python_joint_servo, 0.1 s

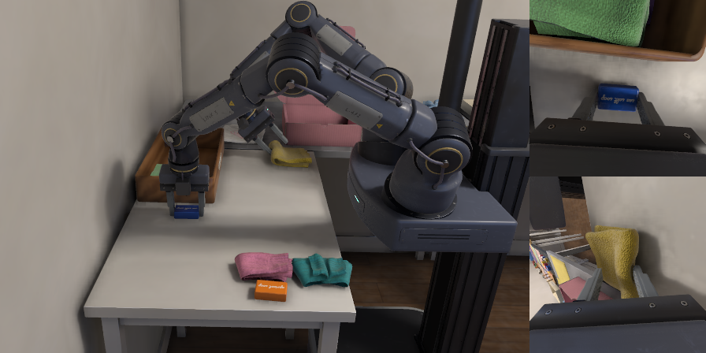R joints 30 52 23 88 -37 91 -73, 360 -306 816, -69 1 -72, 72 -1 -69, 49. L joints -6 64 6 67 -21 52 -67, 594 64 785, 0 -15 -99, -100 -2 0, 59. Torso joints 481. Base. Camera 440 1113 1371, -3 -91 -42, -100 2 3
right.servo_j([0.517, 0.913, 0.403, 1.538, -0.649, 1.590, -1.271])
right.gripper.move(0.049)
left.servo_j([-0.104, 1.120, 0.111, 1.174, -0.373, 0.912, -1.162])
left.gripper.move(0.059)
torso.move(0.481)
base.move(0.000, 0.000, 0.000)

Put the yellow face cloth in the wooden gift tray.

right.servo_j([0.511, 0.918, 0.399, 1.526, -0.642, 1.613, -1.272])
left.gripper.move(0.057)
